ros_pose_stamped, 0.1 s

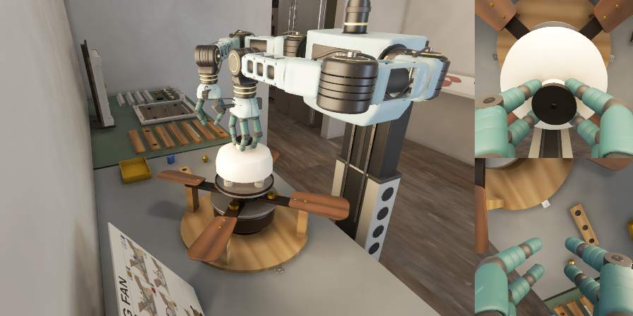R 388 -286 257, 0 1 -100, 86 -51 0, 25, tips 18 -20 131, 19 20 131, -19 20 131, -19 -20 131. L 390 -17 278, 0 0 -100, -1 -100 0, 24, tips 20 20 130, 19 -21 131, -19 -19 131, -19 18 130. Base. Camera 746 686 631, -38 -80 -46, -90 43 -1
right_pose: {position: {x: 0.3880, y: -0.2859, z: 0.2568}, orientation: {x: -0.869, y: -0.495, z: -0.001, w: 0.003}}
right_gripper: {position: 0.0245}
right_thumb: {thumb_x: 0.0184, thumb_y: -0.0203, thumb_z: 0.1310}
right_index: {index_x: 0.0186, index_y: 0.0204, index_z: 0.1309}
right_middle: {middle_x: -0.0186, middle_y: 0.0203, middle_z: 0.1307}
right_ring: {ring_x: -0.0186, ring_y: -0.0199, ring_z: 0.1310}
left_pose: {position: {x: 0.3897, y: -0.0174, z: 0.2779}, orientation: {x: 1.000, y: -0.006, z: 0.002, w: 0.000}}
left_gripper: {position: 0.0244}
left_thumb: {thumb_x: 0.0199, thumb_y: 0.0195, thumb_z: 0.1305}
left_index: {index_x: 0.0186, index_y: -0.0211, index_z: 0.1308}
left_middle: {middle_x: -0.0186, middle_y: -0.0187, middle_z: 0.1305}
left_ring: {ring_x: -0.0186, ring_y: 0.0181, ring_z: 0.1303}
base: {forward: 0.0000, left: 0.0000, turn_left: 0.000}

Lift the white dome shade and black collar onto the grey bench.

right_pose: {position: {x: 0.3873, y: -0.2780, z: 0.2580}, orientation: {x: -0.869, y: -0.495, z: -0.001, w: 0.003}}
right_gripper: {position: 0.0246}
right_thumb: {thumb_x: 0.0181, thumb_y: -0.0202, thumb_z: 0.1313}
right_index: {index_x: 0.0186, index_y: 0.0203, index_z: 0.1310}
right_middle: {middle_x: -0.0186, middle_y: 0.0202, middle_z: 0.1307}
right_ring: {ring_x: -0.0186, ring_y: -0.0199, ring_z: 0.1307}
left_pose: {position: {x: 0.3893, y: -0.0168, z: 0.3322}, orientation: {x: 1.000, y: -0.006, z: 0.001, w: -0.001}}
left_gripper: {position: 0.0094}
left_thumb: {thumb_x: 0.0178, thumb_y: -0.0050, thumb_z: 0.1195}
left_index: {index_x: 0.0196, index_y: 0.0154, index_z: 0.1113}
left_middle: {middle_x: -0.0176, middle_y: 0.0148, middle_z: 0.1120}
left_ring: {ring_x: -0.0176, ring_y: -0.0144, ring_z: 0.1128}
